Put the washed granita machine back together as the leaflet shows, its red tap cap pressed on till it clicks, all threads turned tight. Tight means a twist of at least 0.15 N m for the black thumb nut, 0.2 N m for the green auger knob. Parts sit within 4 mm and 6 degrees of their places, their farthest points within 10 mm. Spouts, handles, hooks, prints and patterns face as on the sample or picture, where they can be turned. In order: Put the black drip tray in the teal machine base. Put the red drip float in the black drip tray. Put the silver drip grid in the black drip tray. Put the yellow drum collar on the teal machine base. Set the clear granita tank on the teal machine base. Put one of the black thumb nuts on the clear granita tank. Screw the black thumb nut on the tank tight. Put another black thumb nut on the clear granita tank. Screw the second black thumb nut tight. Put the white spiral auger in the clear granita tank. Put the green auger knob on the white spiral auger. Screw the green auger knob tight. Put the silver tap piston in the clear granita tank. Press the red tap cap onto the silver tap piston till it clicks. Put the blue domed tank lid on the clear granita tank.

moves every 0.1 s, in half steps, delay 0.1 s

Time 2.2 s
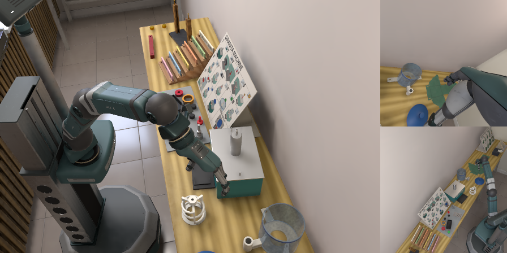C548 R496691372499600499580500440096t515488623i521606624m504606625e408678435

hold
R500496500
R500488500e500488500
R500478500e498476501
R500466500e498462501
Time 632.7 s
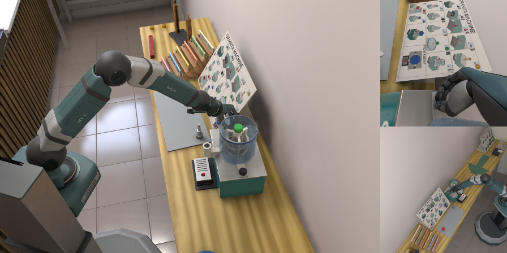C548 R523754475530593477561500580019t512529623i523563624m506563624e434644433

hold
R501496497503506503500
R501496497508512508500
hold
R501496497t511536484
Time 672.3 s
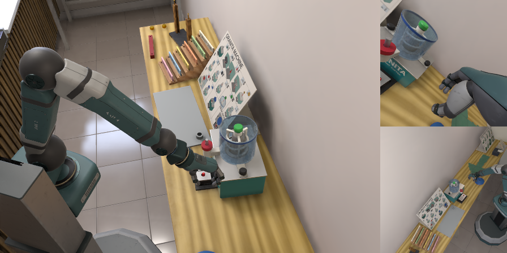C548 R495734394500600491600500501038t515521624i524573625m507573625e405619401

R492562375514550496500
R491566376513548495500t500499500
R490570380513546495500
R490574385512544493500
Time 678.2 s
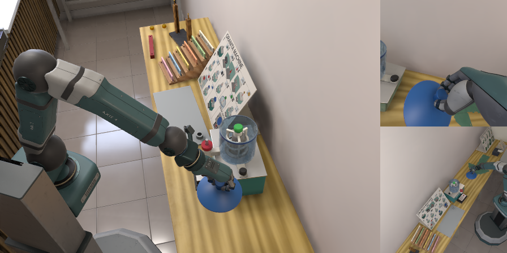C548 R506716387504599512594500467017t515531624i524564625m506562625e402617400

R543456627502474499500
R545462631502474499500
R545470635500474500500
R545480635500474500500
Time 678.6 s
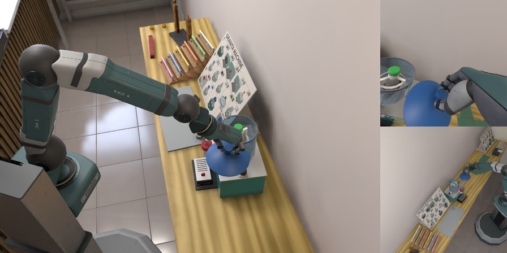C548 R515706412502599513599500484017t515531624i524564625m506562625e404618405

R545488635502476499500
R541502622502480499500
R532516600502484499500
R520524568502490499500
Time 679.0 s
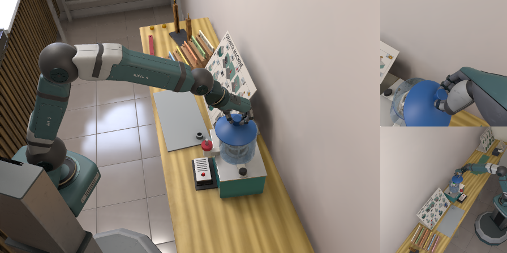C548 R524703440500599513600500503017t515531624i524564625m506562625e415623413

R511522537
R504516516500498500500t500509498m500494498
Rt500507498i499496499m500495498
hold
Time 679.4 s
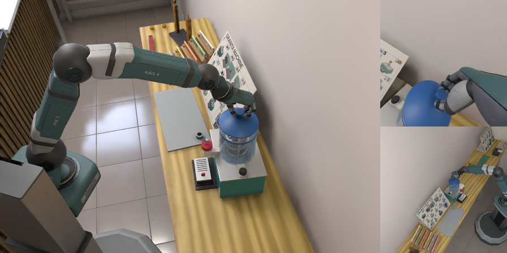C548 R526707447499599513600500506017t515531624i524564625m506562625e418625415

Rt500508498m500496498
hold
hold
R498510501498496496500
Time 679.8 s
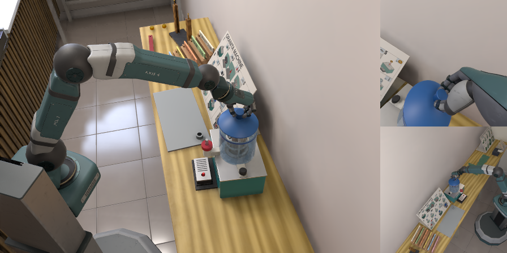C548 R526707447499599513600500507018t515530624i523564625m507562625e418625415

R498520501495490493500
R498528501493490494500
R500530500
R500522500
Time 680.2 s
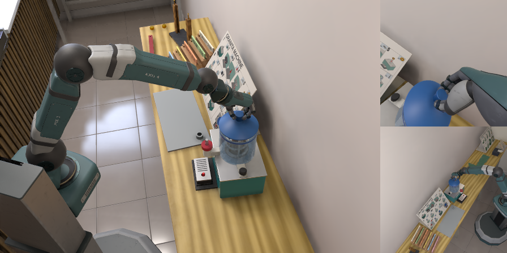C548 R526711447502599510599497511018t515530624i523564625m507562625e418625415

R500512500
hold
hold
hold
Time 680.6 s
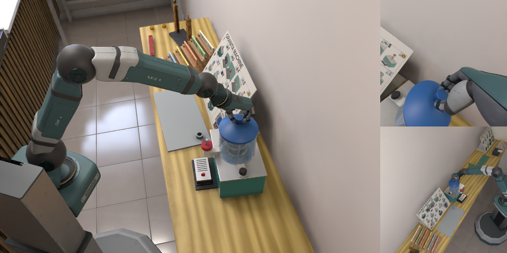C548 R526714447502599510599497512019t515530624i524565625m507563626e419626415

Rt500504499i500498499m500498499
Rt500501500i500499500m500500501
Rt500498500i500502500m500502500
Rt500496500i500504500m500504500
R500502500t500490500i500511500m500512499
Rt500490500m500512500
Rt500493500i500506500m500508500
hold
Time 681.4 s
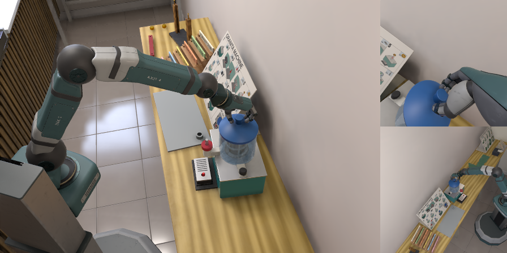C548 R526714447502599510599497512039t515521624i524574625m507574625e419626415

hold
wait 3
R500494500
R500488500
R500476500
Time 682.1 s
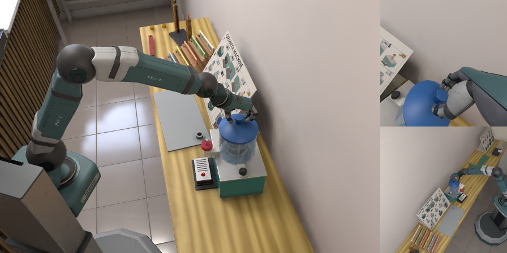C548 R526714447502600510599497512041t515519624i524575625m507575625e419626415

R498464501
R488448498
R475438493
R453442487
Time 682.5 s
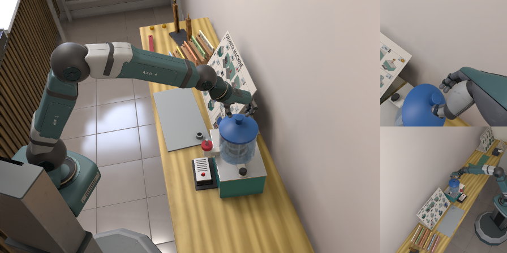C548 R525705447502599510599497512041t515519624i524575625m507575625e416624415

R438454483
R434474483
R443492483
R463508490
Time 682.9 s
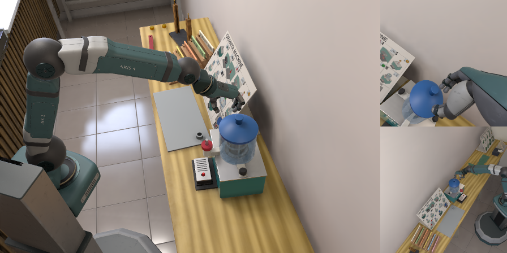C548 R513697443502599510599496512041t515519624i524575625m507575625e404618411

R483514496
hold
hold
R500500500
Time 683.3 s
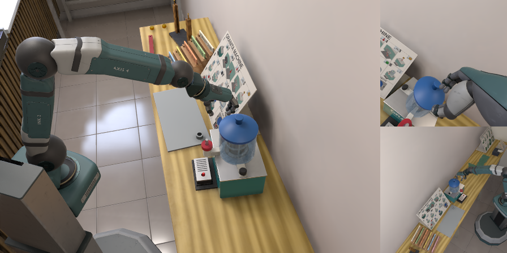C548 R509699442502600510599497512041t515519624i524575625m507575625e400617411

hold
hold
hold
hold
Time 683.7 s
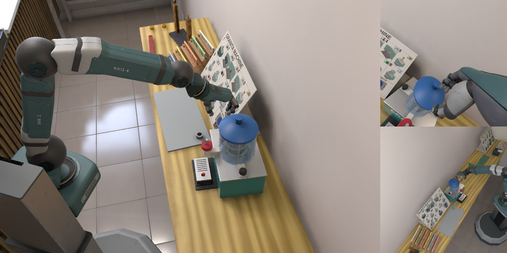C548 R509699442502600510599497512041t515519624i524575625m507575625e400617411

hold
hold
hold
hold
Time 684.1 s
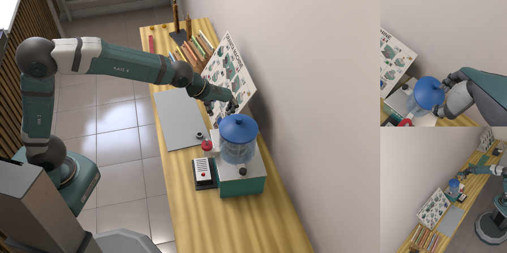C548 R509699442502600510599497512041t515519624i524575625m507575625e400617411

done
